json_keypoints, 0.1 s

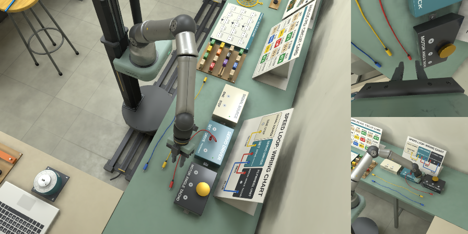R 477 -495 108, 10 -47 -88, 97 -16 20, 31. Camera 601 -794 1198, -19 41 -90, 91 42 0
{"arm": {"points": [464.8, -439.3, 213.7, 452.5, -491.4, 103.4, 501.4, -499.5, 113.3]}}

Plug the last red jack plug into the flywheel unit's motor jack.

{"arm": {"points": [468.0, -449.3, 202.0, 452.1, -513.5, 98.7, 502.2, -516.0, 105.0]}}
